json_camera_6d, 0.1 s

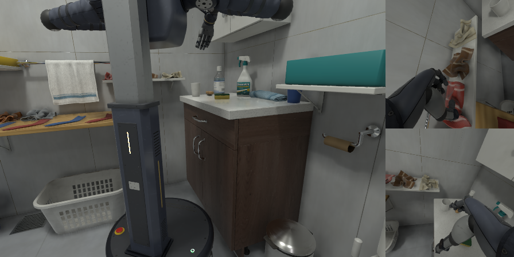R 32 -475 1093, -37 85 37, 15 -34 93, 96, tips 15 -11 123, 21 102 125, 4 104 125, -13 105 122, -28 104 103. L -450 -469 1287, -30 85 43, -48 25 -84, 24, tips 16 -20 106, 16 -74 108, 6 -44 74, -10 -40 66, -22 -39 60. Base. Camera 1000, -3 -97 -26
{"right": {"position": [0.032, -0.475, 1.093], "rotation": [-0.915, -0.403, 0.000, 0.150, -0.341, 0.928], "gripper": 0.096, "thumb": [0.015, -0.011, 0.123], "index": [0.021, 0.102, 0.125], "middle": [0.004, 0.104, 0.125], "ring": [-0.013, 0.105, 0.122], "little": [-0.028, 0.104, 0.103]}, "left": {"position": [-0.450, -0.469, 1.287], "rotation": [0.823, 0.456, -0.339, -0.484, 0.251, -0.838], "gripper": 0.024, "thumb": [0.016, -0.020, 0.106], "index": [0.016, -0.074, 0.108], "middle": [0.006, -0.044, 0.074], "ring": [-0.010, -0.040, 0.066], "little": [-0.022, -0.039, 0.060]}, "base": [0.000, 0.000, 0.000]}

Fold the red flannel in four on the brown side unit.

{"right": {"position": [0.033, -0.474, 1.093], "rotation": [-0.915, -0.403, 0.000, 0.150, -0.341, 0.928], "gripper": 0.096, "thumb": [0.015, -0.011, 0.124], "index": [0.021, 0.104, 0.125], "middle": [0.004, 0.104, 0.125], "ring": [-0.013, 0.105, 0.122], "little": [-0.028, 0.103, 0.102]}, "left": {"position": [-0.471, -0.452, 1.285], "rotation": [0.749, 0.528, -0.400, -0.574, 0.216, -0.790], "gripper": 0.024, "thumb": [0.016, -0.019, 0.106], "index": [0.016, -0.074, 0.108], "middle": [0.006, -0.044, 0.074], "ring": [-0.010, -0.040, 0.066], "little": [-0.021, -0.039, 0.059]}, "base": [0.000, 0.000, 0.001]}
